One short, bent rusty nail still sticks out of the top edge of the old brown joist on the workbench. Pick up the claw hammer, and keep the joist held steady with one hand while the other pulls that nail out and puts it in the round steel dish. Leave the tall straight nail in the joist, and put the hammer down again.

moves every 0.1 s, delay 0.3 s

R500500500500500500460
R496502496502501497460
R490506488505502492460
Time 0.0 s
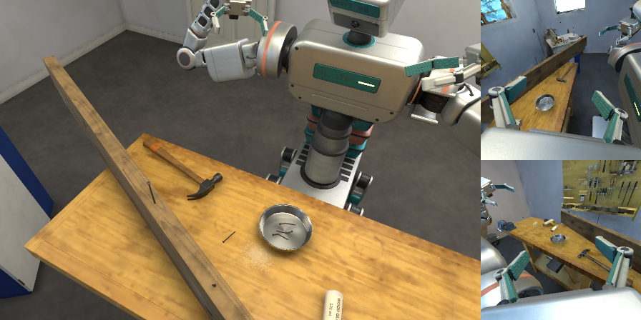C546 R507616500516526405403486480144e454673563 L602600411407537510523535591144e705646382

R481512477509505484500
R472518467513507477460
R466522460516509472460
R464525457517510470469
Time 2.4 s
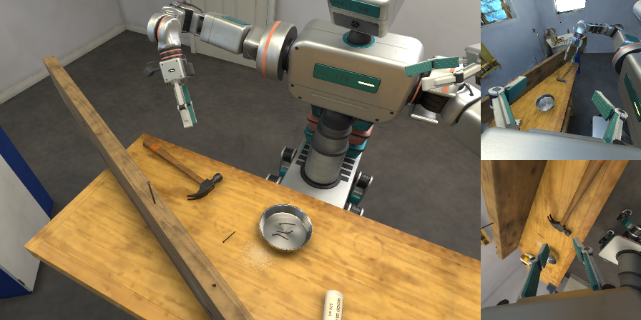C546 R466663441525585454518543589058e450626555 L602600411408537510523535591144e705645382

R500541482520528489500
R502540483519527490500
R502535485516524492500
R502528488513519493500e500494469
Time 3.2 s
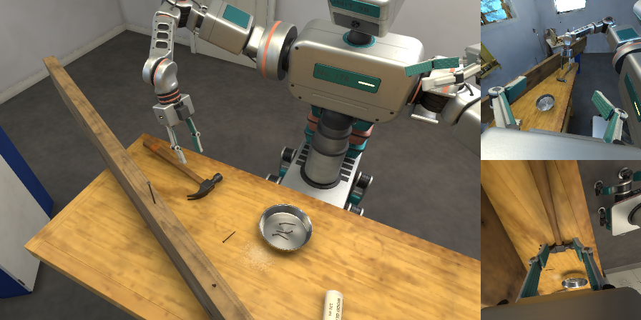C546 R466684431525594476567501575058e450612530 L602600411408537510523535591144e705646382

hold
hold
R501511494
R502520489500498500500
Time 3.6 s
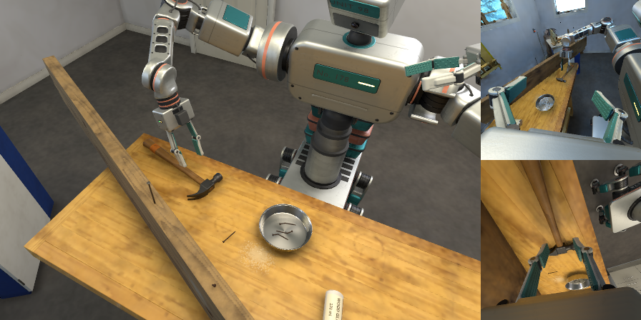C546 R466685430525594477568500573058e450612529 L602600411408537510523535591144e705646382

R504530485
R505532484500498500500
R506530488
R506526491499499501500
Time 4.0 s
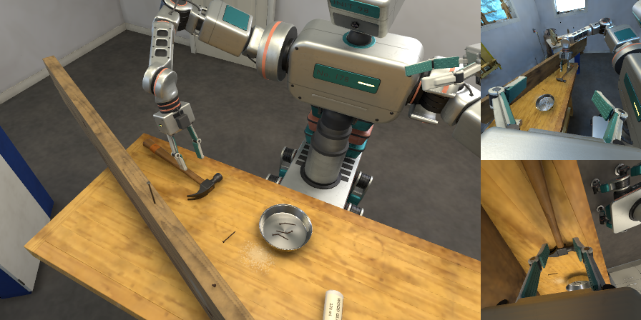C546 R467691427526594478567499574058e450613525 L602600410408537510523535591144e705646382

R505522494
R504519495
R503513497
hold
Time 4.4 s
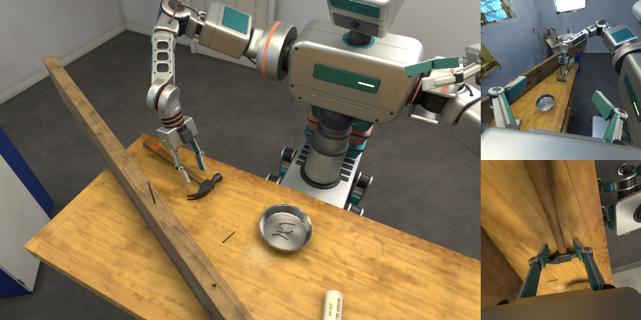C546 R469700424525594478566500575058e450615520 L602600411408537510523535591144e705645382

hold
R500500500
hold
hold
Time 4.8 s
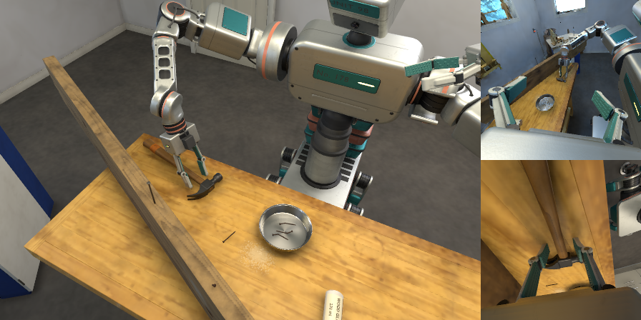C546 R470702423525594477566500575058e449615519 L602600411408537510523535591144e705646382

R500500500500500500460
R500500500500500500460
R500500500500500500460
hold
R500501499500500500460
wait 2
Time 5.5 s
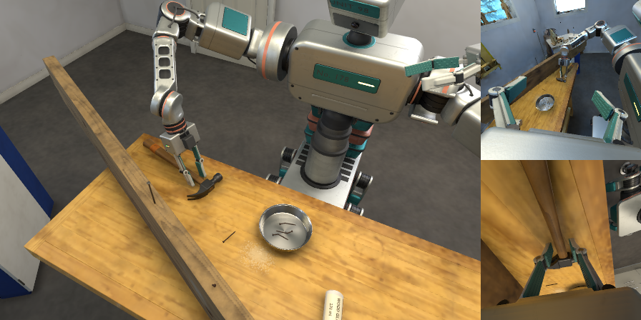C546 R470702424525594477566500575022e449615519 L602600411408537510523535591144e705646382

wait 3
R500490500e500499503
R500479500e501496505
R500467499
R500459499
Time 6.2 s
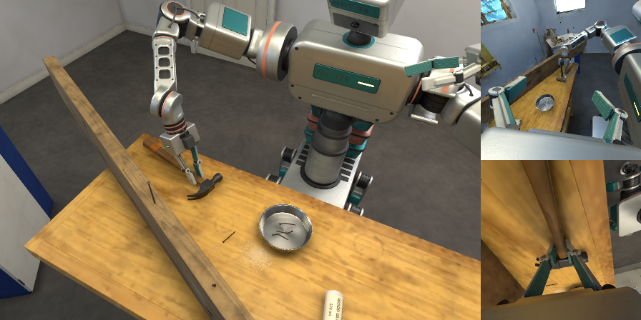C546 R469702424525594478566500575022e449615519 L602600410408537510524535591144e705646382

R500461500
R500466500
R500477500
hold
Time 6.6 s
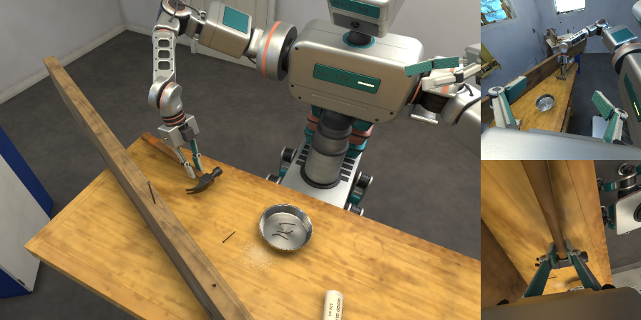C546 R469690423525594478566500575022e451612521 L602600411407537510523535591144e705645382

hold
hold
hold
hold
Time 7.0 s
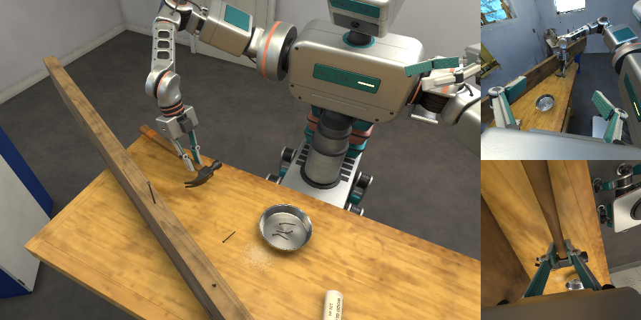C546 R469686423525594478566500575022e451610521 L602600411408537510523535591144e705646382

R501494501503496504500 L501500500500500500460
R501490500507491509500 L500500500500500500460
R504482498511484515500 L501500500500500500460
R508477496512478518500 L501500500500500500460
R512472495510472519500e525470464 L501500500500500500460
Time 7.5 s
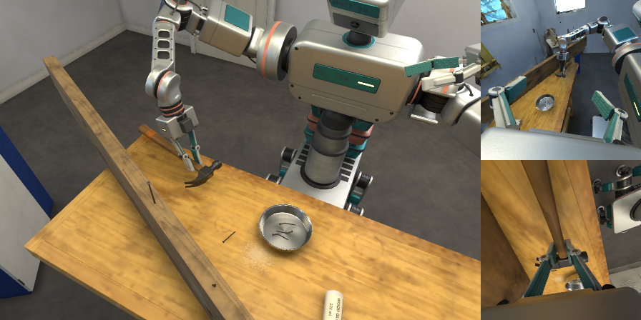C546 R469685424522596481564501577022e453607519 L602600411408537510524535591140e705646382

R516470494507468517500e520479471 L500500500500500500468
R518469493505466515500e513490476
R520470492504465514500e510494480
R520474492503465514500e507497484
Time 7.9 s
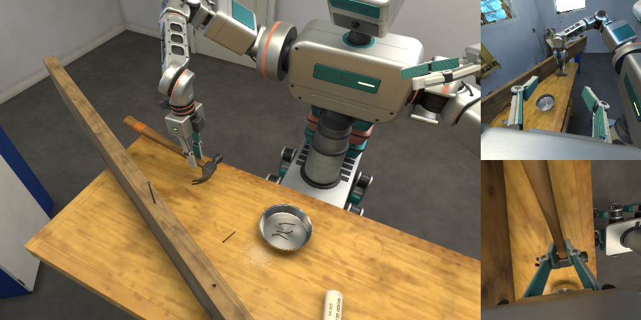C546 R473678422505600496539502592022e461597507 L602600410408537510523535591088e705645382

R520477493501465515500e507496489
R520481493499465515500e508492494 L501500501
R520483494497465514500e510487500
R520484493496465514500e513482504
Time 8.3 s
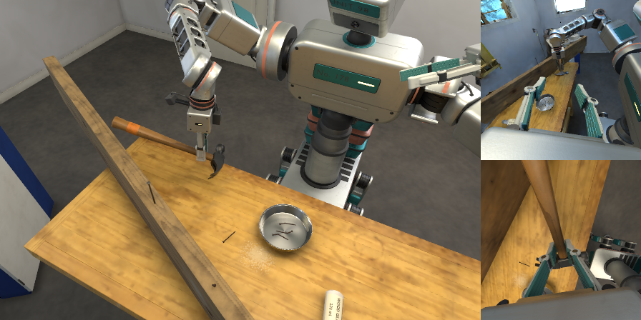C546 R479669420488599499499501600022e464595502 L602600410408537510523535591072e705645382

R520485493495466513500
R519486494494466513500
R519486494493466512500
R519485494491465511500
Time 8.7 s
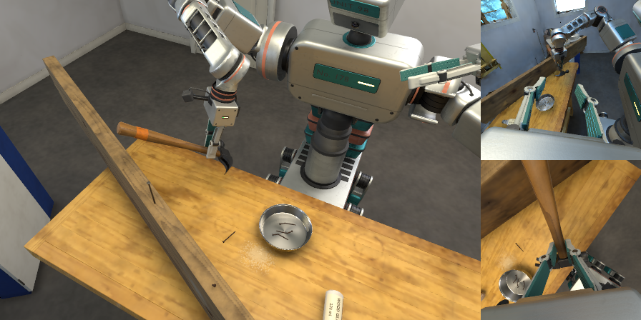C546 R485664418474596487460502592022e468590502 L602600411408537510524535591072e705645382

R519486495490465511500
R520488495489465509500e486510525
R519490494489465508500
R519492494488464507500
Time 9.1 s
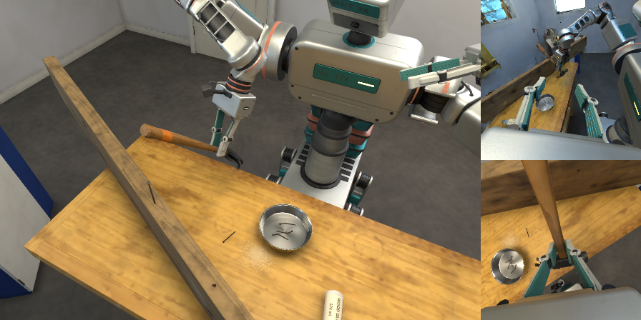C546 R492660415471589464424502565022e467588509 L602600411408537510524535591072e705645382

R518494494488464506500
R519495494487464504500
R519496494487465503500 L498500500
R519496493486465501500 L488499498503499502500
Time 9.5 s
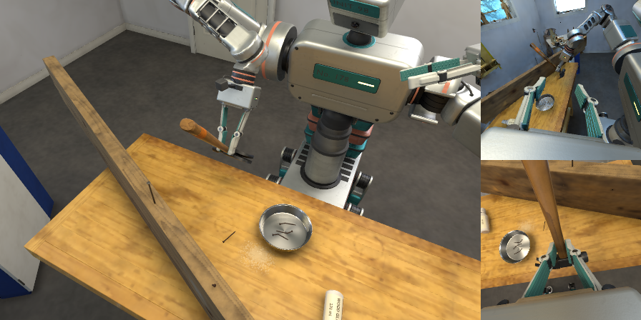C546 R498658413483580443404501529022e461594518 L602600411408537510524535591072e705646382

R518497493486465499500 L476498496505499504500
R518496493486464498500e478547524 L465497494508498507500
R517497494486464497500 L460497493509498508500
R516496493486465496500 L458497493510498508500
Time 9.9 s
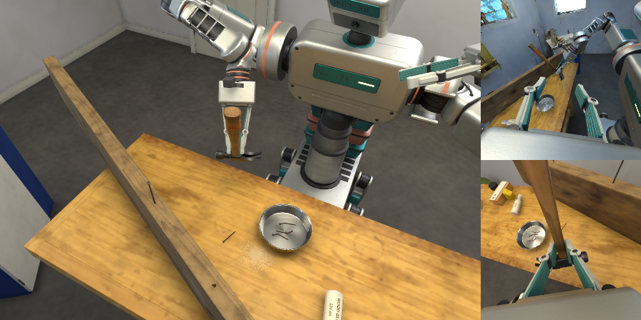C546 R504657412505571430400501495022e453606527 L599600410407535510522533592072e703646381

R516496493486466494500 L459496493510498508500
R515496492488467493500 L459496493510498508500
R515496491488467492500 L460496493509498508500
R515496490489467491500 L460497493509498508500
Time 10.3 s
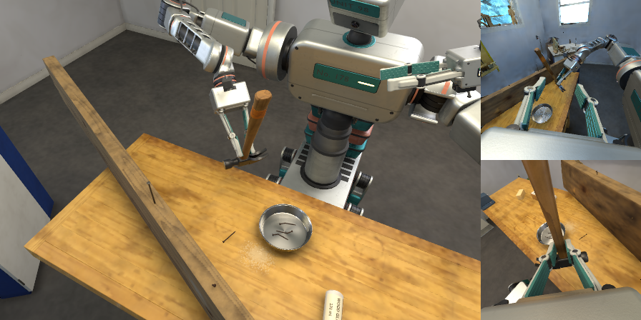C546 R511657409541558430413502451022e447619531 L584598407404525511518524595072e693649378

R516496491490466491500 L460496493509497509500
R517496491492465491500e500513454 L459497493510497509500
R519496490493464491500e506499443 L458497493510497509500
R520495489495464491500e512490435 L458496493510498509500
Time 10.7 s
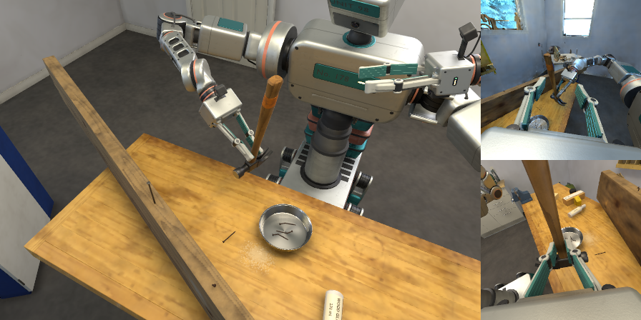C546 R515656407566548442434501425022e445630525 L572597405402516511514517598072e683653375

R520495490496465493500e518486430 L457496492510498509500
R517494491497470494500e521486435 L460496493509498508500
R514495494497476496500e521486446 L466497494508498507500
R510495496498484497500e516490465 L477498496505498505500
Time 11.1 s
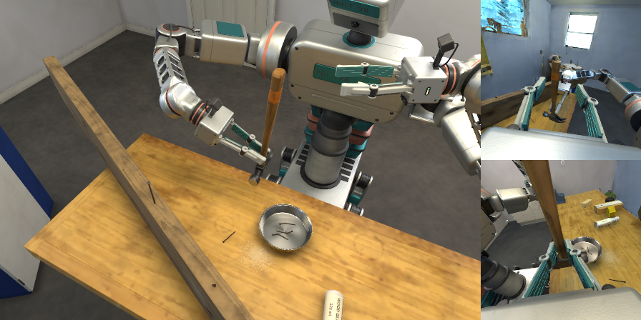C546 R522656403590537476474501403022e448629505 L557596401401504510510505599072e672659374

L487499499503499503500
L495499500
hold
hold
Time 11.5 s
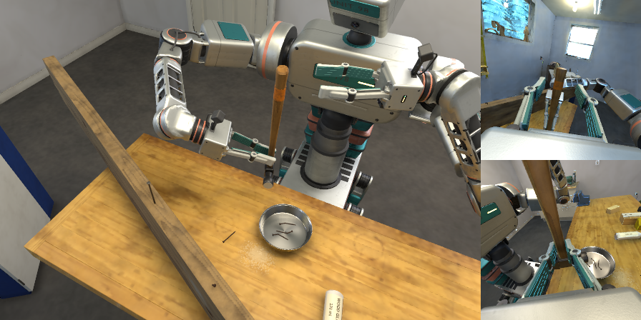C546 R525655402594534492491500400022e454625491 L549596400400499508508500600072e663662374

L499500500
L490500501
L480499503
L470499504
L464499505
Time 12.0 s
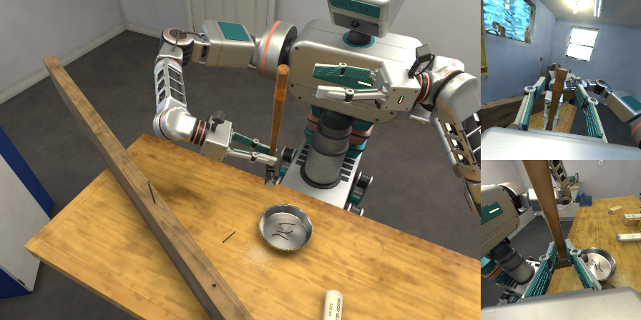C546 R525655402594534492492500400022e454625491 L548596400400498508508500600072e662662374

L461499504
R500499500 L460499505
L460499505
L462499505
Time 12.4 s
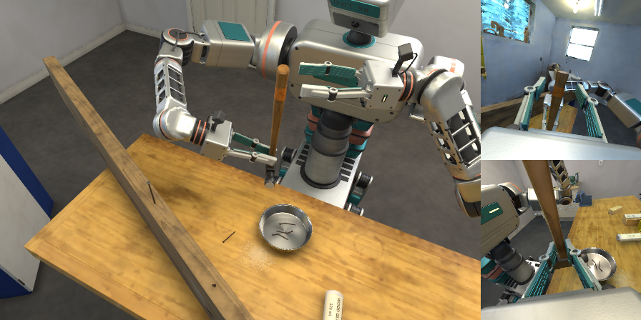C546 R525655402594534492492500400022e454625491 L538595401400498509509500600072e653660374

L467499504
L474499503
L484500502
hold
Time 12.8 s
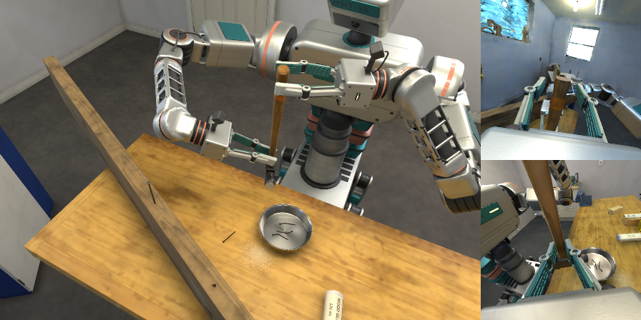C546 R525655402594534492492500400022e454625491 L525595402400498509509500600072e643658376

hold
hold
L500500500500500500460
L500500501500500500460
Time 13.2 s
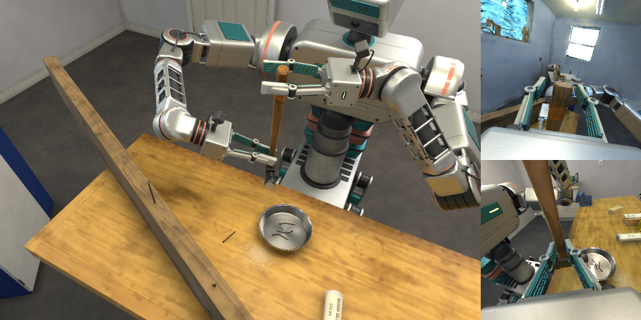C546 R525655402594534492492500400022e454625491 L521595402400498508508500600072e640658376

L500500500500500500460
hold
L500499500500500500460
L500499500500500500467
hold
L501500501
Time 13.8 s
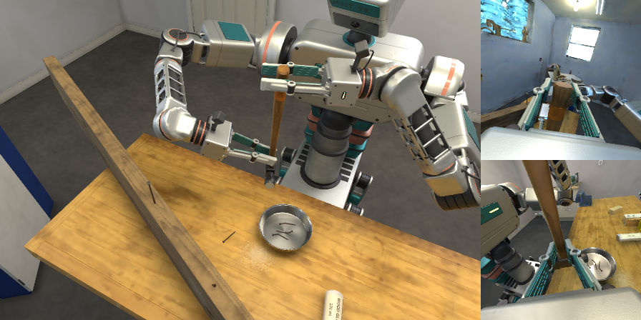C546 R525655402594534492492500400022e454625491 L521595402400498508508500600033e640658376

hold
hold
hold
R500499500500500500540
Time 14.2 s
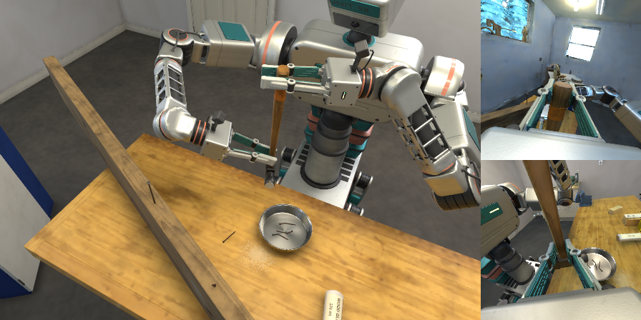C546 R525655402594534492492500400022e454625491 L521595402400498508508500600032e640658376

R500499500500500500540
R500499500500500500540
R500500500500500500540
R500502501500500500540
R500501501500500500527
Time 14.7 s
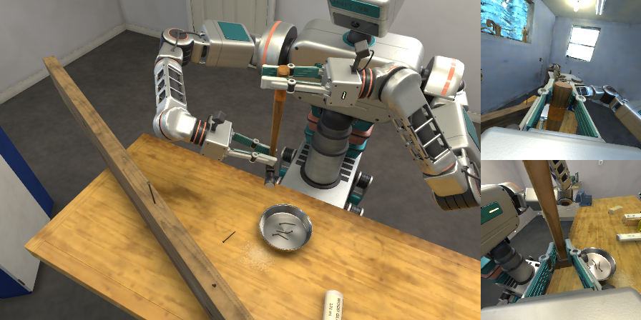C546 R525654402594534492492500400038e454625491 L521596402400498508508500600032e640658376

hold
R500500500
L500498500
hold
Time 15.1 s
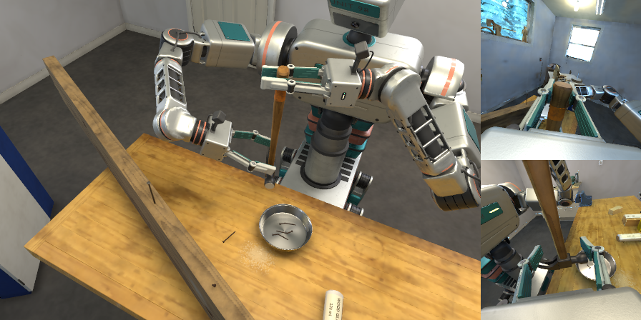C546 R525655402594534492492500400089e454625491 L521595402400498508508500600032e640658376

R498500501
R488496502e502491500
R476491503
R463486503500500501500
R455485504501501502500
R447486504502504504500
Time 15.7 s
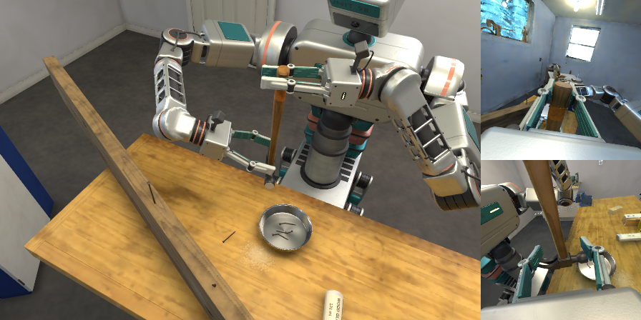C546 R522654402594534492492500400089e455623491 L521595402400498508508500600032e640658376

R442487503504508507500
R440489503506512510500
R440493501508514513500
R440495500509516515500
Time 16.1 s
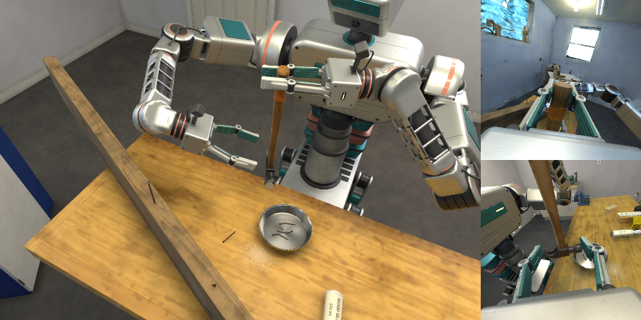C546 R505649403592537489488501401089e454621494 L521595402400498508508500600032e640658377

R440496500509517516500
R440496500509517516500
R440496501509517516500
R440497500509517516500e506487501
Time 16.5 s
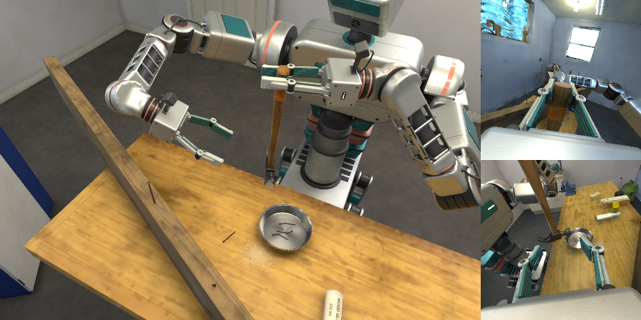C546 R488647403584550480473506404089e455615498 L521595402400498508508500600032e640658377

R440498500509517516500e506490498 L500498499500499500500
R440500500509517516500 L500495491500497500500
R439502500509517516500 L499491482500494500500
R440504500509517516500 L498487472499490500500
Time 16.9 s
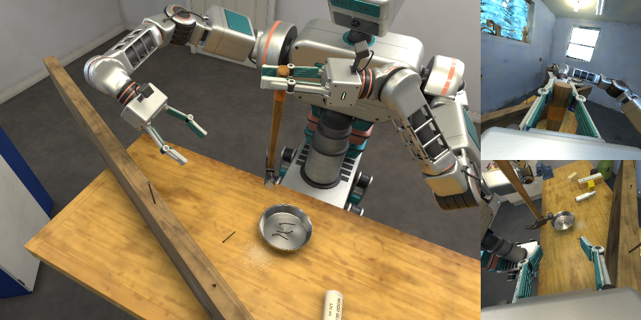C546 R469646402569566471454509412089e456610499 L521595402400498508508500600032e640658376

R440505500509517517500 L497485466499488500500
R440508500509517517500 L496483464500487500500
R443512498508517516500 L496484462500487500500
R458527492507514513500 L497483463500487500500
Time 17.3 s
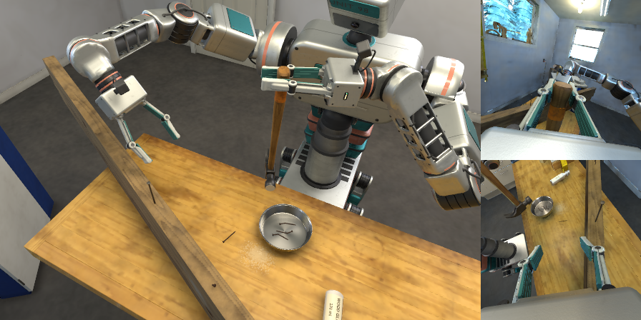C546 R449647402550579466437507423089e459607495 L520593396400498501501500600032e640655376

R477542485505510510500 L497484462500486500500
R496554480 L497483462501486500500
R508558478 L497483463501486500500
R513557479 L497483463500487500500
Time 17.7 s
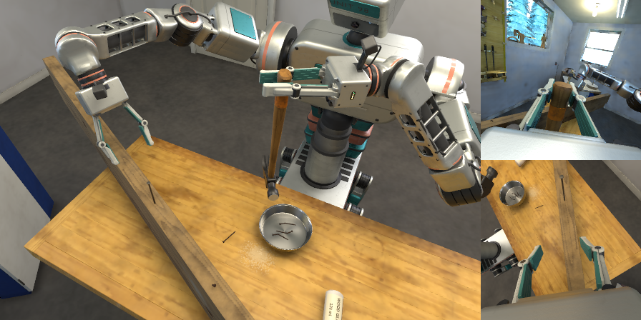C546 R431654400529590467423502437089e462608489 L519587383401498485485501599032e640649376

R515554480e492521497 L497484464500487499500
R514548482 L497484464500487500500
R512542484 L498486467501488500500
R510533488 L499487472500490500500
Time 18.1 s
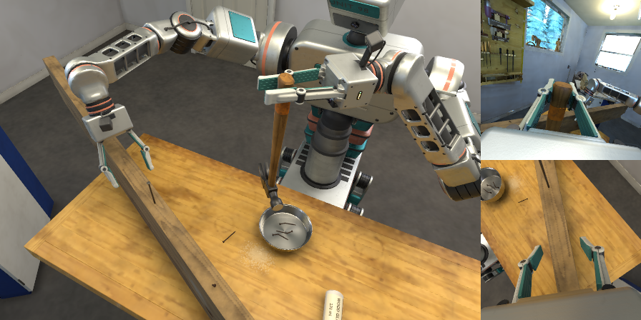C546 R434673393526591467421500438089e460614487 L518582370404498471471500596032e638644376

R508525490 L499490479500492500500
R505515494 L500493487
hold
hold
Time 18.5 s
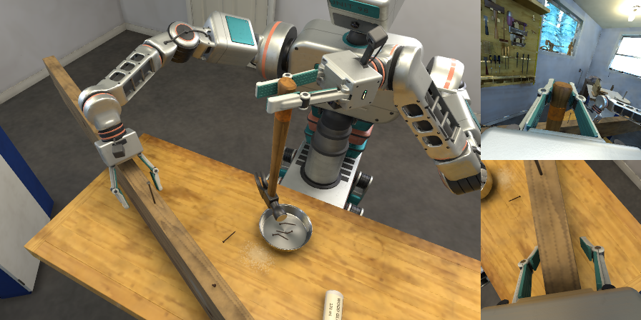C546 R437684389526591467421500438089e459619485 L518579361408498460460500592032e637639377

hold
R500500500
L500499500500500499500
hold
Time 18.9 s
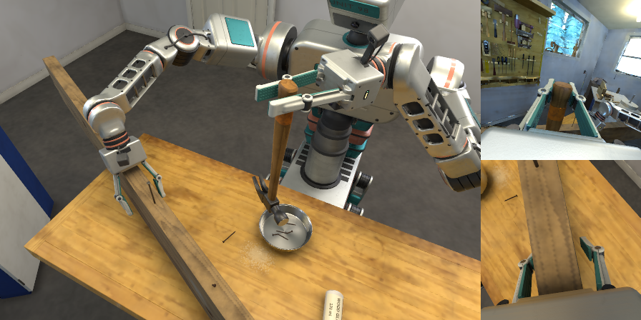C546 R438687388526591467421500438089e459620485 L518578359409498458458500591032e636638377

hold
hold
R500500500500500500460
R500500500500500500460
R501500500500500500460
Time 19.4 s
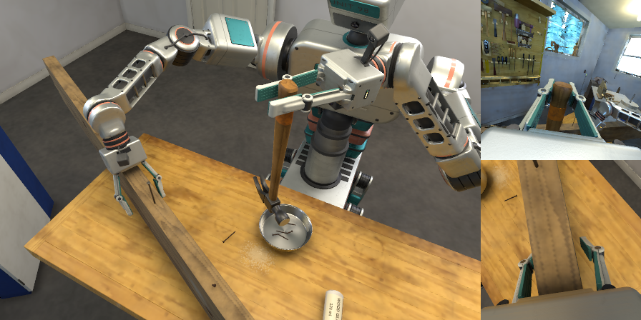C546 R438687388526591467421500438089e459620485 L517578358409499458458500591032e636638377

R501500501500500500460
R501500501500500500460
R500500500500500500460
R500500500500500500490
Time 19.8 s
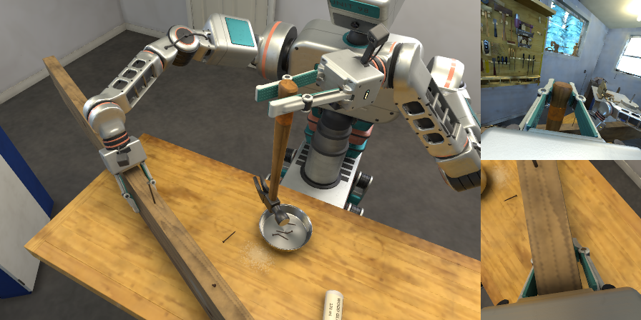C546 R438687388526591467421500438044e459620485 L517578358409499458458500591032e636638377

R500500500500500500490
R500500500500500500490
hold
L498499497499499499500
L494500489497497498500
R503500501500499500500 L489502480494494496500
R508500501500498500500 L485503471491492494500e496484504
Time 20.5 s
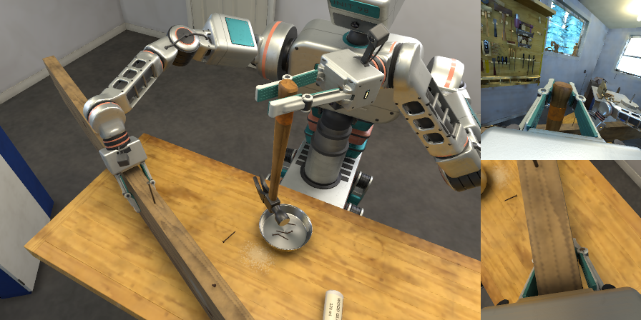C546 R438687388526591467421500438044e459620484 L518578358409499458458500591032e636638377

R513499501500496500500 L483504466490491493500e495482505
R519499501500495500500 L483503464489491493500e493480506
R524499501500493500500 L484502464489491493500e493478507
R528499500500492498500 L484503463489491493500e490476509
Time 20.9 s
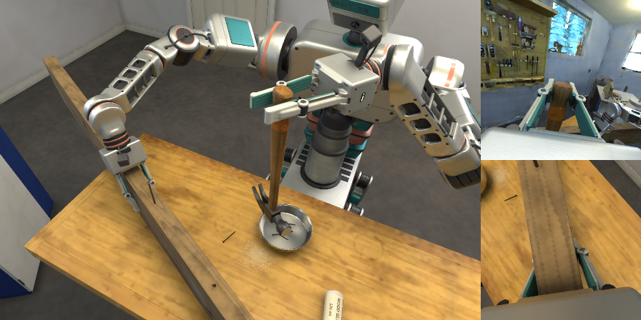C546 R438687388526591467421500438044e459620485 L514579352412500452452508587032e634634378

R532499500501490497500 L485503462489490493500e490473511
R529499499501490498500 L485503462489490492500e487476513
R522499499 L485503465489491492500e486475514
R515499501499494499500 L485504467489492492500e482479514
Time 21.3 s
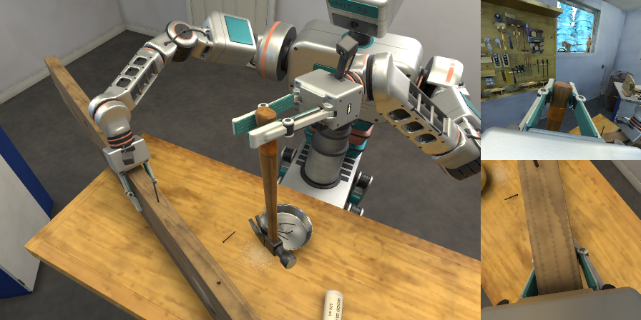C546 R442687388526591467423499436044e459618487 L507581339418500443445522581032e631627381

R510500502499495498500 L489501471490493494500e486480514
R507502501 L492500478492494495500e486484513
R507503501 L495498486494495496500e490487511
Le493492507
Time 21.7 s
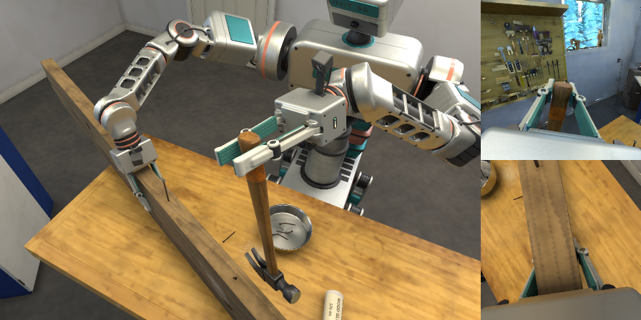C546 R446687389527591469425500434044e458617488 L502582327423500436440535572032e626620385

L500499498
hold
L501498500498500498500
R507503501499497500500 L501498501497500498500
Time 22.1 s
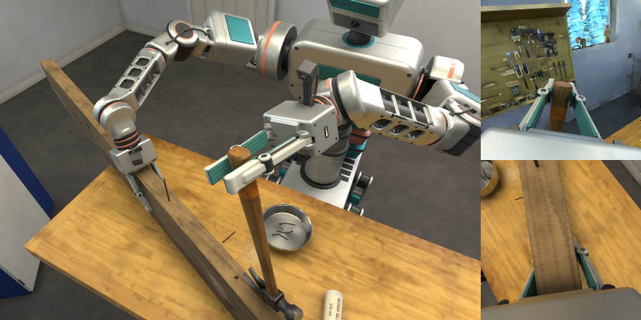C546 R446687389528591469425500434044e458618487 L500583322427499432437540567032e623618387

hold
hold
hold
hold
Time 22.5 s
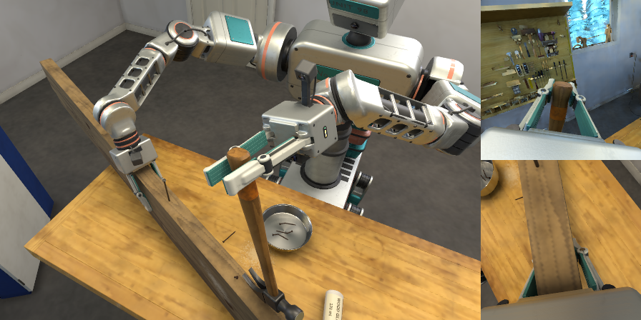C546 R446687389528591469425500434044e458618488 L500583322427499432437541566032e623618387

hold
L502497501
hold
L502497501
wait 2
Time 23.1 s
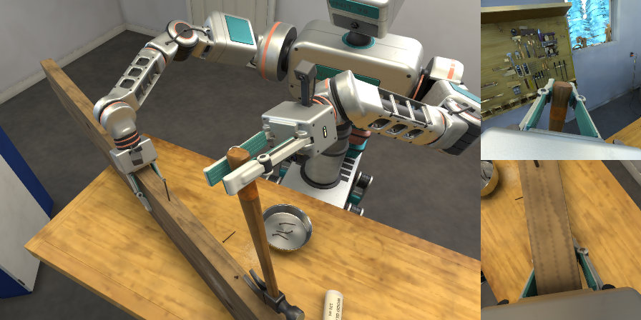C546 R446687389528591469425500434044e458618488 L500583322427499432437541566032e623618387

R506504500 L494503505495501496500
R505506500 L487509509493501493500
R504507500500498500500 L479515513490501490500e487497509
R504509499 L477517514490501489500e486493511
R503510499 L477517515491501490500e486491512
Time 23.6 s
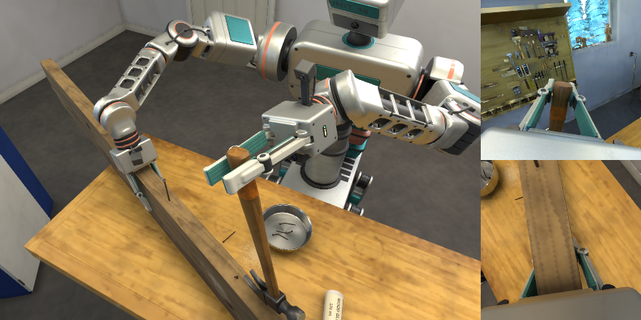C546 R446687389528591469425500434044e458618487 L499583323426498432439545565032e622618388

R502512498500499500500 L478517515492501491500e487495511
R501514498 L479516516494500493500e486496511
R501515498 L481514517e490494511
L483512518e489493510
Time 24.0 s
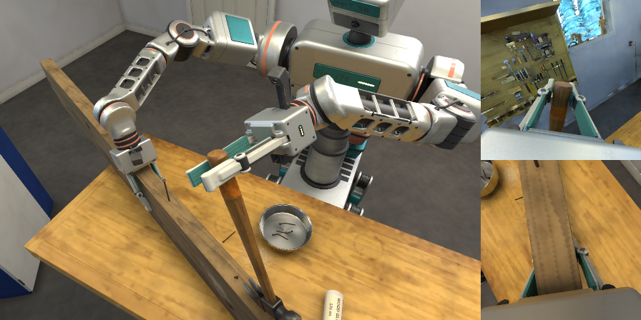C546 R446687389528591469425500434044e459618487 L490590329425499433445556561032e617617391

L484508517499500498500e491490511
L485506515500500498500e491493511
L485503515503500500500e491492512
L485499515504500502500e490493513
